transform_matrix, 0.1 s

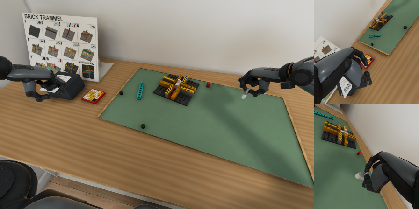R 628 -237 83, 9 7 -99, 79 60 11, 0, tips 17 35 107, 25 55 108, 6 44 68, -13 41 60. L 380 457 124, 0 0 -100, -90 44 0, 7, tips 17 -30 108, 25 -63 109, 6 -43 75, -13 -40 66. Base. Camera 127 19 457, 66 17 -73, 24 -97 0
right matrix: -0.607 0.789 0.090 0.628 0.795 0.603 0.069 -0.237 0.000 0.114 -0.993 0.083; gripper: 0.000; thumb: 0.017 0.035 0.107; index: 0.025 0.055 0.108; middle: 0.006 0.044 0.068; ring: -0.013 0.041 0.060
left matrix: -0.440 -0.898 0.003 0.380 -0.898 0.440 -0.002 0.457 0.000 -0.003 -1.000 0.124; gripper: 0.007; thumb: 0.017 -0.030 0.108; index: 0.025 -0.063 0.109; middle: 0.006 -0.043 0.075; ring: -0.013 -0.040 0.066
base: 0.000 0.000 0.000

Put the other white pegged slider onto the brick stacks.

right matrix: -0.364 0.926 0.105 0.632 0.932 0.362 0.038 -0.185 -0.003 0.112 -0.994 0.096; thumb: 0.018 0.038 0.106; index: 0.025 0.053 0.107; middle: 0.006 0.044 0.067; ring: -0.013 0.041 0.059
left matrix: -0.440 -0.898 0.003 0.380 -0.898 0.440 -0.002 0.458 0.001 -0.004 -1.000 0.123; thumb: 0.017 -0.029 0.108
